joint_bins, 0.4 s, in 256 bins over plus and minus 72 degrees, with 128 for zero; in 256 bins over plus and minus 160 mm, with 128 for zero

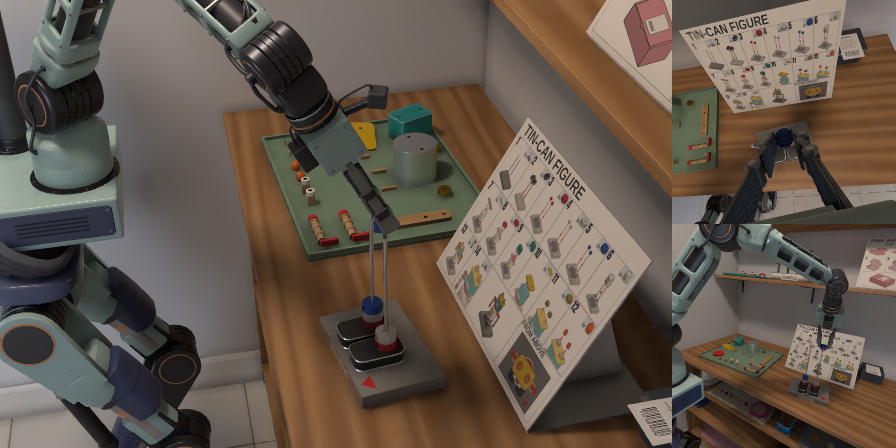R joints 51 27 -5 84 31 59 -77, 469 -415 281, 46 7 -89, 14 -99 0, 27. Torso joints 345. Base. Camera 222 -1551 1012, 14 83 -54, 98 -18 -4

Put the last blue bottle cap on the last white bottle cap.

128 129 129 130 129 125 126 0 128 128 128 128
